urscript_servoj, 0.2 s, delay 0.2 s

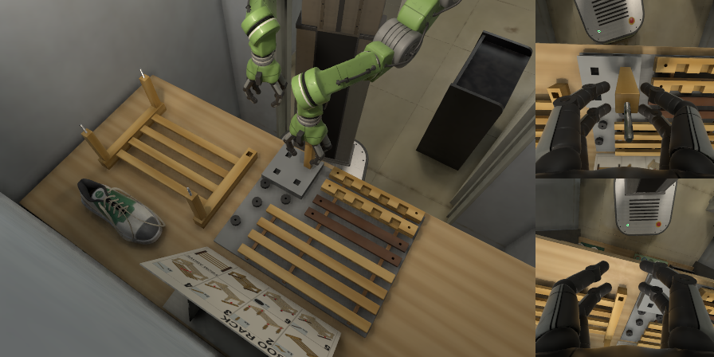R joints -17 -61 47 122 128 137 55, 221 -156 145, 0 0 -100, 0 100 0, 42, tips 18 -29 147, 18 29 147, -18 29 147, -18 -28 147. L joints -34 -29 64 72 129 136 56, 370 7 127, 0 1 -100, 28 96 1, 42, tips 18 29 147, 18 -29 147, -18 -29 147, -18 29 147. Torso joints 824. Base. Camera 953 109 1024, -46 -18 -87, -29 96 -4
servoj([-0.2889, -1.0710, 0.8123, 2.1378, 2.2348, 2.3955, 0.9529]) # right
rq_move(170) # right
set_thumb([0.018, -0.029, 0.147]) # right
set_index([0.018, 0.029, 0.147]) # right
set_middle([-0.018, 0.029, 0.147]) # right
set_ring([-0.018, -0.028, 0.147]) # right
servoj([-0.5880, -0.5079, 1.1117, 1.2571, 2.2452, 2.3674, 0.9809]) # left
rq_move(170) # left
set_thumb([0.018, 0.029, 0.147]) # left
set_index([0.018, -0.029, 0.147]) # left
set_middle([-0.018, -0.029, 0.147]) # left
set_ring([-0.018, 0.029, 0.147]) # left
set_torso([0.824])
set_base([0.000, 0.000, 0.0000])

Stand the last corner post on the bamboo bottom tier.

set_index([0.018, 0.030, 0.147]) # right
servoj([-0.5881, -0.5086, 1.1122, 1.2581, 2.2446, 2.3672, 0.9807]) # left
rq_move(204) # left
set_thumb([0.018, 0.024, 0.146]) # left
set_index([0.018, -0.022, 0.146]) # left
set_middle([-0.018, -0.022, 0.146]) # left
set_ring([-0.018, 0.022, 0.146]) # left
set_base([0.000, 0.000, -0.0001])
